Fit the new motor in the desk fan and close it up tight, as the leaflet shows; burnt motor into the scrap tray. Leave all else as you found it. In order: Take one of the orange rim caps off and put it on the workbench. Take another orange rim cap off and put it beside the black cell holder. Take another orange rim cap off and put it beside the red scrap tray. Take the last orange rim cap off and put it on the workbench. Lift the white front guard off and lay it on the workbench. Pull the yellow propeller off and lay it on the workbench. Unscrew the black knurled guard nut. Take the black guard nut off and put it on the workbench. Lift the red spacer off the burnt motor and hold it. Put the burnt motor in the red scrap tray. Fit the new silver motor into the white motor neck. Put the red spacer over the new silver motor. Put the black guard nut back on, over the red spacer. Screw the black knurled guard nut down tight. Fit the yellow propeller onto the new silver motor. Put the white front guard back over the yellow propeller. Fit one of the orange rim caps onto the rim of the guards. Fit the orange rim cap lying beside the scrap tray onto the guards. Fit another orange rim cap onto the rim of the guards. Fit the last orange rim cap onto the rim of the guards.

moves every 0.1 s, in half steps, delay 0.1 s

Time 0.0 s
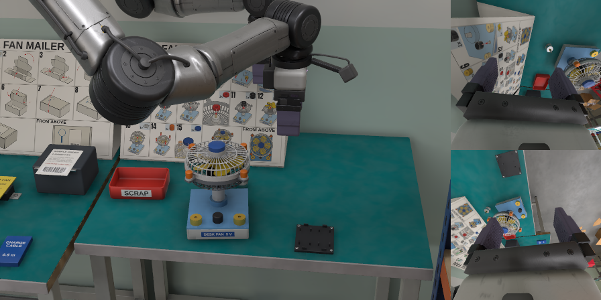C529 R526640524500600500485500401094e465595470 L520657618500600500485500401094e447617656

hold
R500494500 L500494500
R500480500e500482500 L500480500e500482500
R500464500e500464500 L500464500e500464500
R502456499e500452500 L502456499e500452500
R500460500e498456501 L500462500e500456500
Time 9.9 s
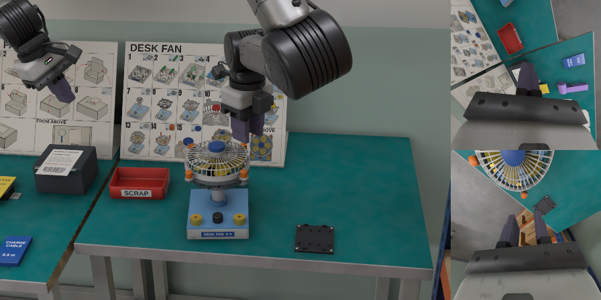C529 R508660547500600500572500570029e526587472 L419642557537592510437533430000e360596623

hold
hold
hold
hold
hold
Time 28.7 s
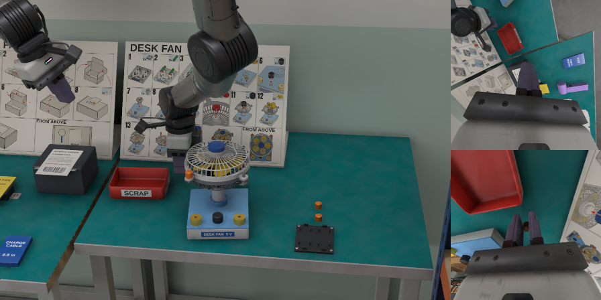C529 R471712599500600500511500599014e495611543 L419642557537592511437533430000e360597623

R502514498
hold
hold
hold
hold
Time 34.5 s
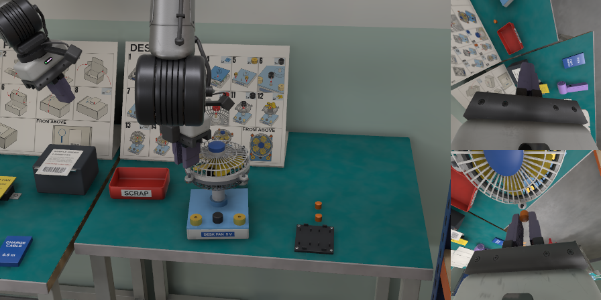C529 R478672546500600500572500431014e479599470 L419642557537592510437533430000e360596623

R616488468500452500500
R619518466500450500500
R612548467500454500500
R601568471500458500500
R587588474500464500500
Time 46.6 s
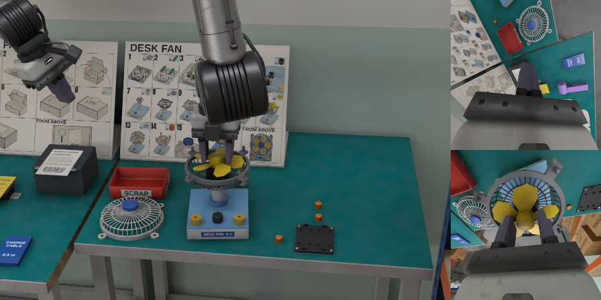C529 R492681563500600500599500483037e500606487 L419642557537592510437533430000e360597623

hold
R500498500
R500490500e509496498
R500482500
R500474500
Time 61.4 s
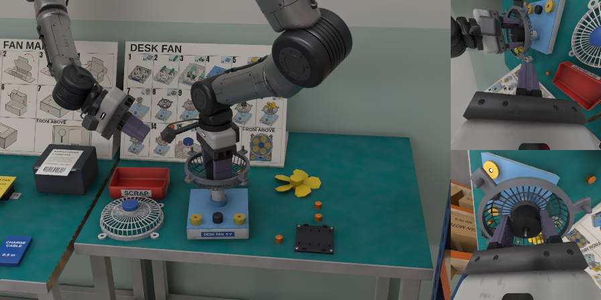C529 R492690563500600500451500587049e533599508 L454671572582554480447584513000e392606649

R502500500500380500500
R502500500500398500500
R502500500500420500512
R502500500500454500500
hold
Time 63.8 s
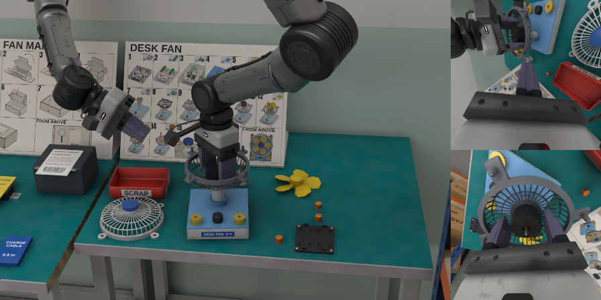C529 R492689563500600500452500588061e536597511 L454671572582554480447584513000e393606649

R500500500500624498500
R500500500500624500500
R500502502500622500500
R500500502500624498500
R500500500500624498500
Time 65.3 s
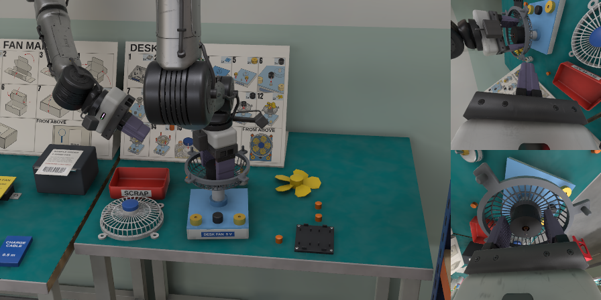C529 R492689563500600500536500407061e480609490 L454671572582554480447584513000e393606649

R500500500500622498500
R500500500500618498500e407492541
R500500500500602498500
R500500502500578498460
R500500502500544500460
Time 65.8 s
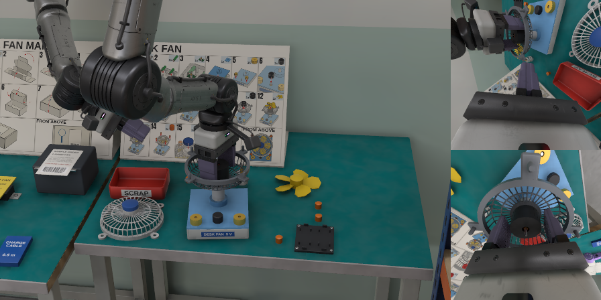C529 R492689563500600500441500419061e456607499 L454671572582554480447584513000e393606649

R500500500500516500460
R502498500500502498460
R500498500500500500460
R500498500500500500490
R500498500500494500490
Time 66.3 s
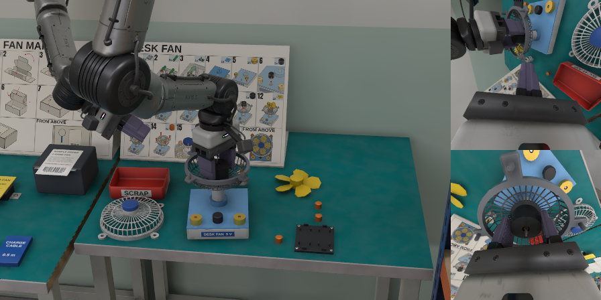C529 R492689563499600500431500428049e452607502 L454671572582554480447584513000e393606649

R500498500500468500490
R500498500500438500500e552508465
R500498500500408500500
R500498500500388500500
R500498500500378500500
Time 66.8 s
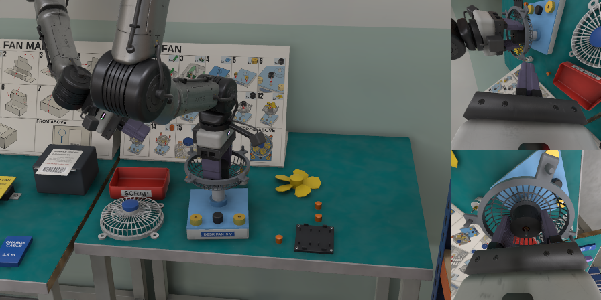C529 R492689563500600500473500404049e461608496 L454671572582554480447584513000e392606649

R500498500500376500500e606502468
R500498500500376500500
R500498500500376500500
R500498500500378500500
R500498500500378500500
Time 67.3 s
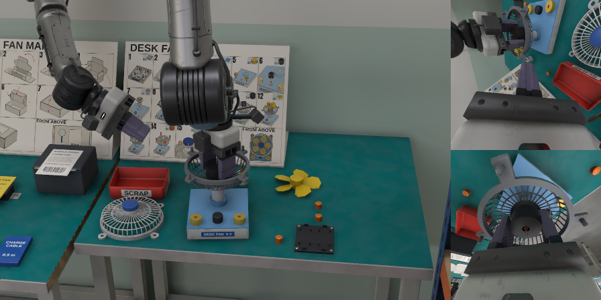C529 R492689563500600500573500432049e486608489 L454671572582554480447584513000e392606649

R500498500500376500500
R500498500500376500500
R500498500500376500500e586486521
R500498500500378500500
R500498500500376500500
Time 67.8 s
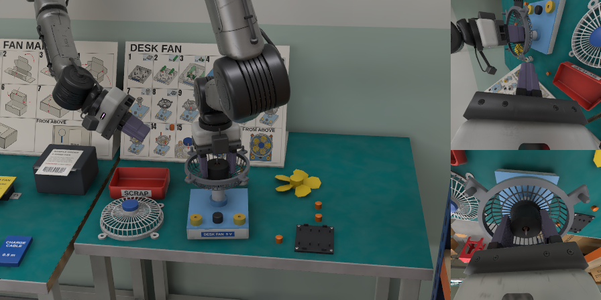C529 R492689563500600500594500534049e508606492 L454671572582554480447584513000e392606649

R500498500500376500500
R500498500498378500500
R500498500498378500500
R500498500500376500500
R500498500500376500500
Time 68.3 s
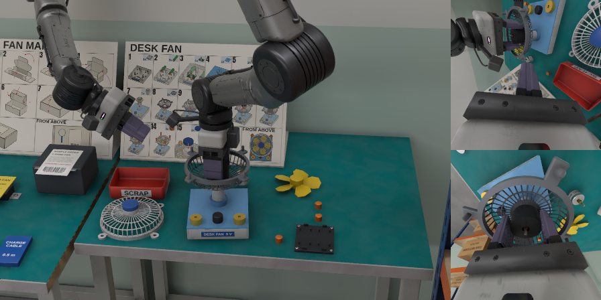C529 R492689563500600500514500599049e525602500 L454671572582554480447584513000e392606649

R500498500498378500500e556478558
R500498500500378500500
R500498500500376500500
R500498500500382500500
R500498500500400500500
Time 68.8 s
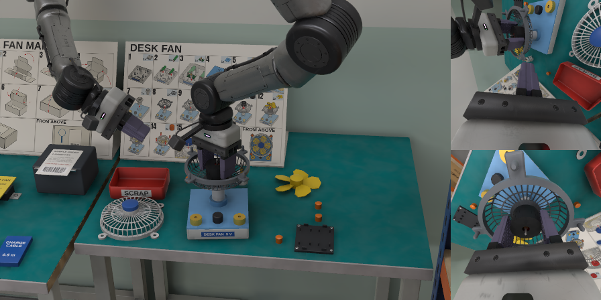C529 R492689563500600500418500557049e539596515 L454671572582554480447584513000e392606649

R500498500500422500512
R500500498500454500500
hold
hold
hold
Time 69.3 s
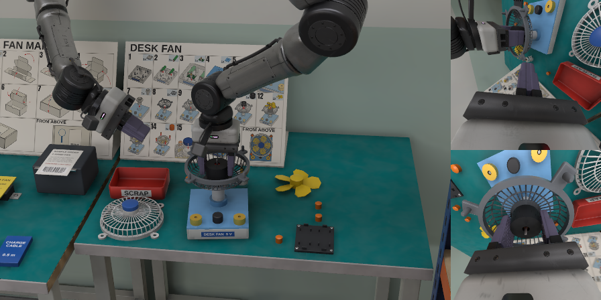C529 R492689563500600500401500514052e544592524 L454671572582554480447584513000e392606649

hold
R500498502
hold
hold
hold
R500500500500530500500
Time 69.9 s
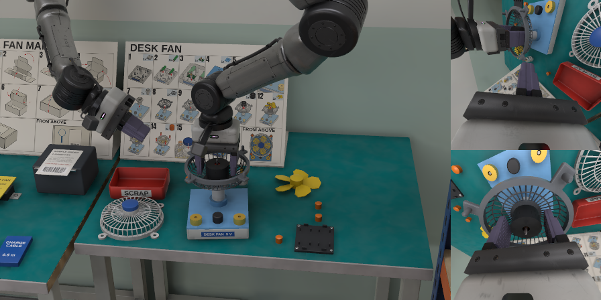C529 R492689563500600500401500514061e544592524 L454671572582554480447584513000e392606649

R500500500500562500500
R498502498500594500500
R500500500500612498500
R500500500500622498500
R500500500500622500500
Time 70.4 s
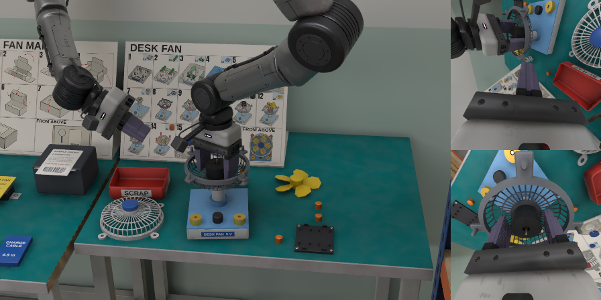C529 R492689563500600500426500567061e538596514 L454671572582554480447584513000e392606649

R500502500500622500500
R500500500500624500500
R498500502500622498500
R500500500500622498500e444516461
R500500500500622498500
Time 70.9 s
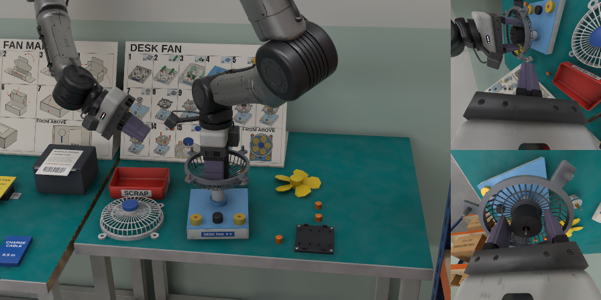C529 R492689563500600499526501597061e524602500 L454671572582554480447584513000e393606649

R502500500502622498500
R498500502502624500500
R498500502500624500500
R500500502500622500500
R500500500500622498500
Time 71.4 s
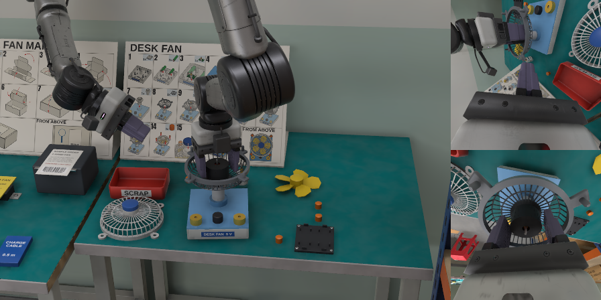C529 R492689563500600500598500521061e507606492 L454671572582554480447584513000e393606649

R500500498500622498500e419510486
R498500500500622498500
R500500502500624498500
R500500502500624500500
R500500500500624500500
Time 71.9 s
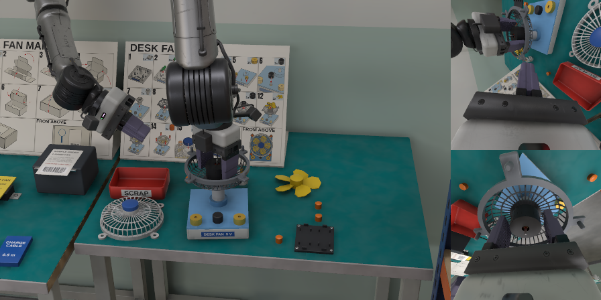C529 R492689563500600500564500423061e485608489 L454671572582554480447584513000e393606649

R500500500500622498500e404498522
R500500500500620498500
R500500502500616498500
R500500502500600498500
R498500502500580498460
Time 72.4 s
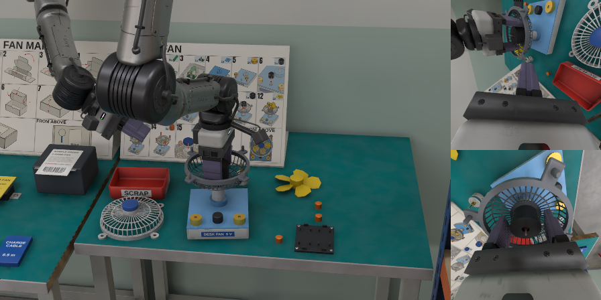C529 R492689563500600500462500407061e460608496 L454671572582554480447584513000e393606649

R502498500500544500460
R500498500500516500460
R502500500500502498460e505502497
R500500502500500500460
R500500502500498500490
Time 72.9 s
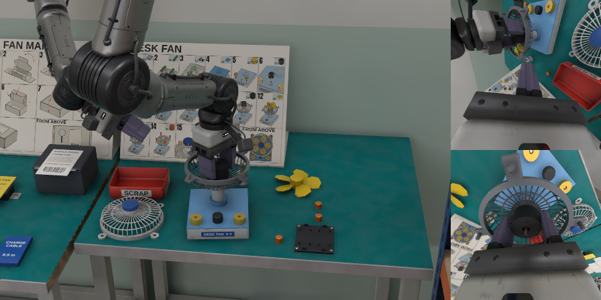C529 R492689563500600500431500428050e452607501 L454671572582554480447584513000e393606649

R500500502500494500490
R500500502500470500490
R500500502500438500500
R500500502500408500500
R498500502500388500500e595508453
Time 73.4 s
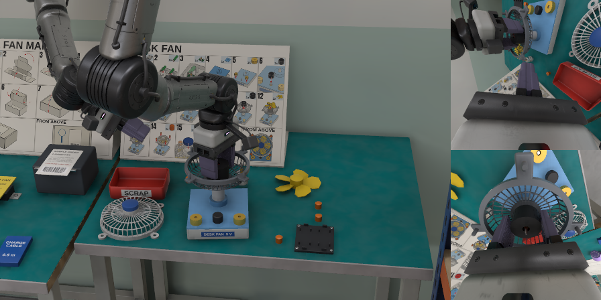C529 R492689563500600499447500415049e456608498 L454671572582554480447584513000e392606649

R498500502500378500500
R498500502500376500500
R498500500500376500500
R498500500500378500500
R498500500500378500500
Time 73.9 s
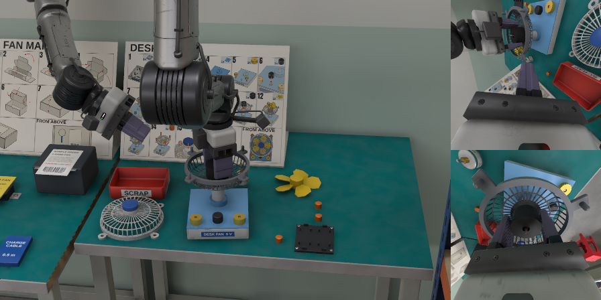C529 R492689563500600500548500412049e481609489 L454671572582554480448584513000e392606649

R498500498500378500500
R498500498498378500500e594488510
R498500498498378500500
R498500498498378500500
R500500498498376500500
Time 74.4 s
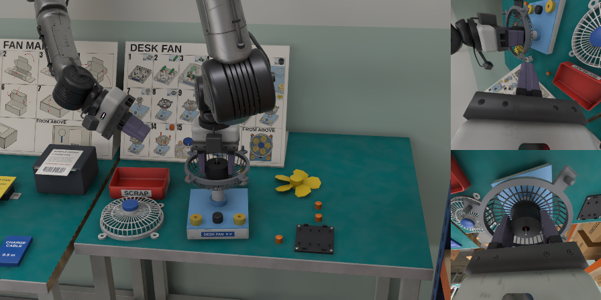C529 R492689563500600500600500501049e505606491 L454671572582554480448584513000e392606649

R500500498498376500500
R500500498498378500500
R500500498498378500500
R502500498498376500500
R502500498498376500500
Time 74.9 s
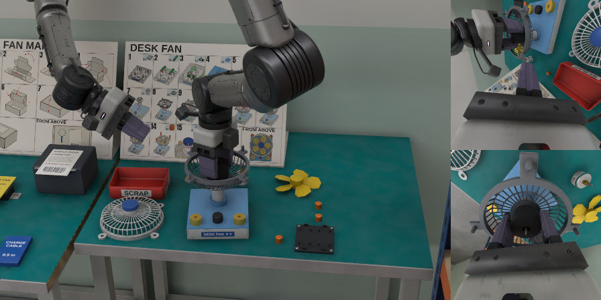C529 R492689563500600500545500589049e522602498 L454671572582554480447584513000e392606649

R502500498500378498500
R502500498500376498500
R502500500498376498500e555476566
R502500500500378498500
R502500500500382500500
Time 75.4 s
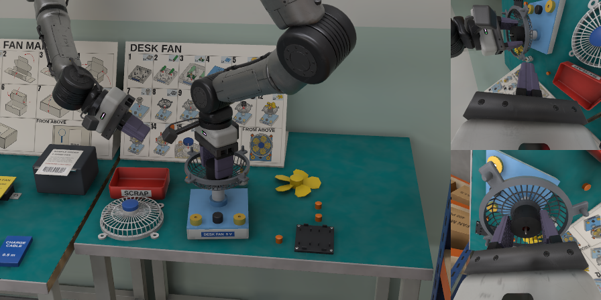C529 R492688563500600500441500581049e536597511 L454671572582554480447584513000e392606649

R502500502500398500500
R502498502498422500500
R500492502500454500500
R500488502
R500490502
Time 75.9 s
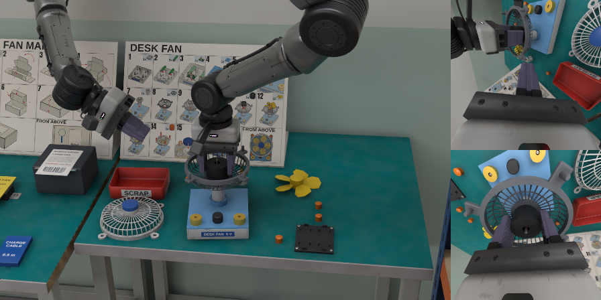C529 R492688563500600500401500515049e544592524 L454671572582554480447584513000e392606649

hold
R499498504
hold
R500494502
R500472502
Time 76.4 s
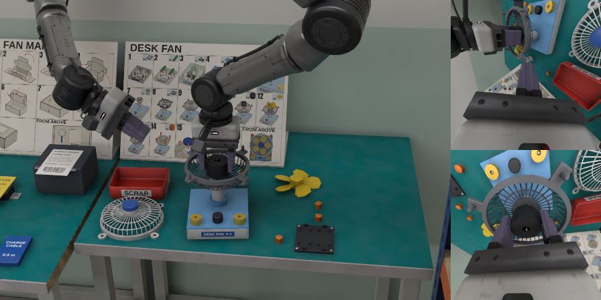C529 R492687563500600500401500514049e545591524 L454671572582554480447584513000e392606649

R502448500500504500500 L504502499500500502510
R518438499500522500500 L519506496499496514507
R535444501498544500500 L540508492497492528515
R551462500498564500500 L562512486496486544500e532516472
R559480501500574500500 L575514482497482556522e554522462
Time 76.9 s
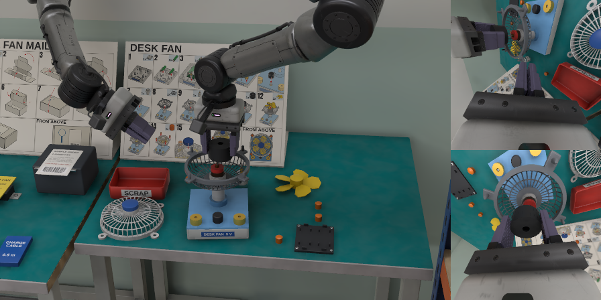C529 R495675563500600500404500529049e550586519 L458672571577561481439579511004e394607647

R565496498500584500500 L582516477497478567500
R573508500500590498500 L590518475498474573529
R575520502500594498500 L594518476502472576500
R575534500500596498500 L590516475506470574516
R573552500500594500500 L573512480508474563500
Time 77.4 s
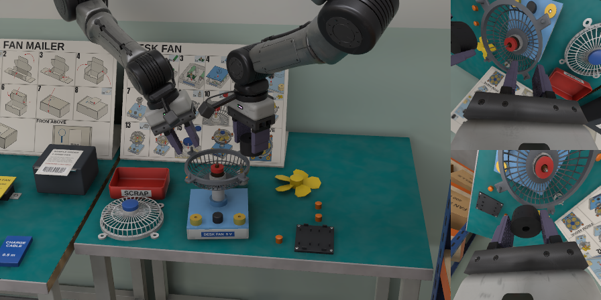C529 R512675563500600499450500586049e550584506 L480677566534594492406534494033e417613634

R573572502502592500500 L554510484507480546500
R563594502502580498500 L530508492505488527500
R549610501500564498500
R530614502500542498500
R516610503500524500500
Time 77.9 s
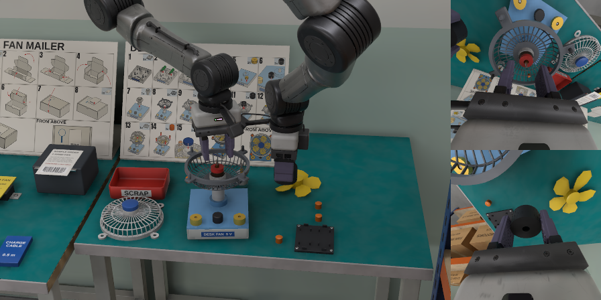C529 R530695563500600500522500598049e541592505 L492679563500600499402500480040e436612619

R506586501500510500500
R502554502500502498512
R500526500
hold
hold
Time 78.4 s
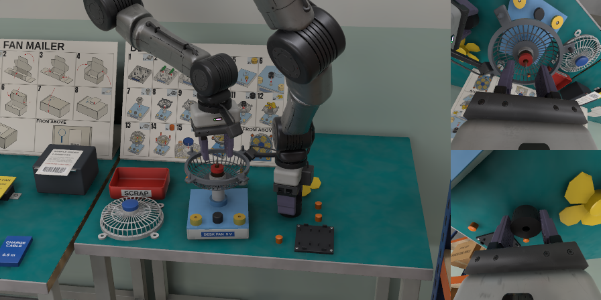C529 R532714563500600500533500594049e531601516 L492679563500600500402500480040e436612619

hold
hold
L500518500502500500500
L500536500502502500500
L500542500
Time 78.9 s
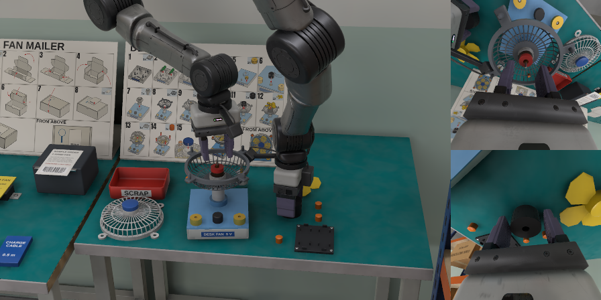C529 R532714563500600500533500594061e531601516 L492680563500600500402500480040e436612619

L500536500
L500522500
hold
hold
L502500500500500500460
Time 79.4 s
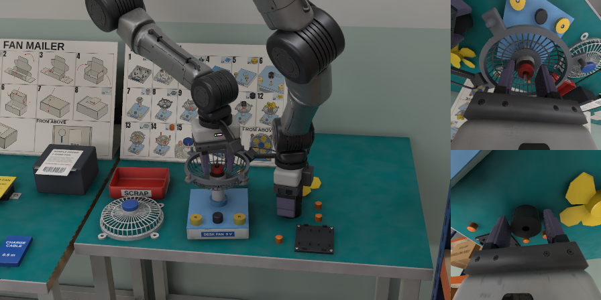C529 R532714563500600500533500595061e531601516 L492688563500600500402500481040e438612616

hold
L500500500
hold
hold
hold
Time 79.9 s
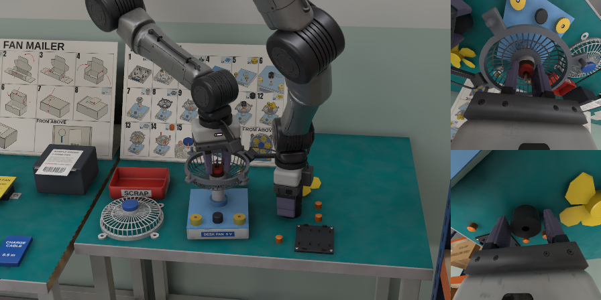C529 R532714564500600500533500595061e531601516 L492688563500600500402500481026e438612616

L500498500
L500486500
L502472500
L502462500
L500460500
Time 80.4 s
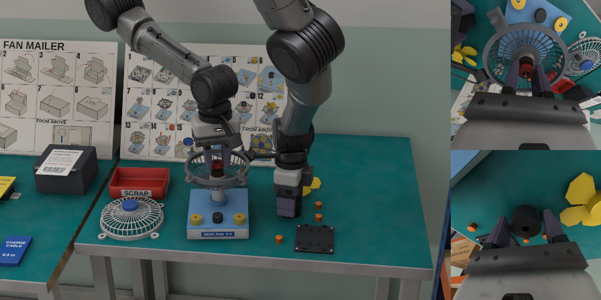C529 R532714563500600500533500595061e531601516 L492684563500600500402500481026e437612617

L500474500
R500502500 L500490500
hold
hold
R498470500 L473492503500488500500
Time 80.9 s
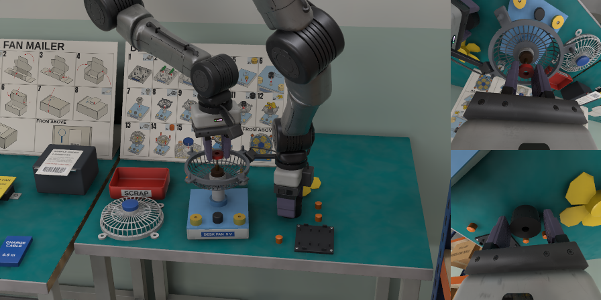C529 R532714563500600500533500595061e531601517 L492679563500600500402500481026e436612619

R498436500 L443482509500476500500
R490404498 L408478513500462500500
R478388500500502500495 L389476517500452500500
R455384499500504502500e536460442 L376474519500448500500
R435392500500506502489e521470453 L374474518502446500500
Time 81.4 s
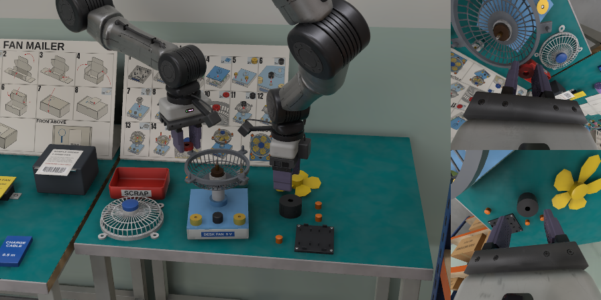C529 R529694563501600500533500594061e539594505 L473674566500600500412500453026e420614622

R413410499500506500500e500488467 L374476518502446500500
R394432498500508500485e482508478 L372476518500446500500
R380460499500508500500 L370476520500446500500
R378484499500508502500 L374476520502446500500e379458517
R401510497500508502500 L374476518502446500500
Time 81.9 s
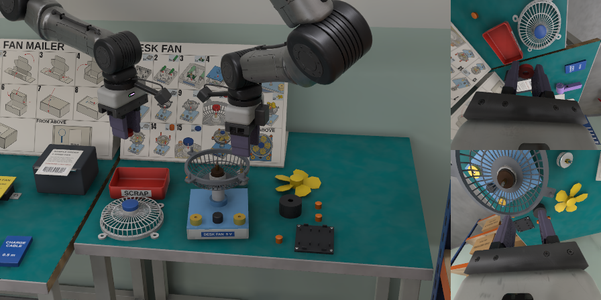C529 R504676563501600500539500592044e538593497 L441668571500600500443500418026e386609626

R433528497500506500500 L380478518500448500500
R467524500 L401482516500458500500
R488508500500500500497 L431486511500470500500
R502500500 L466492506500482500500
L487498502
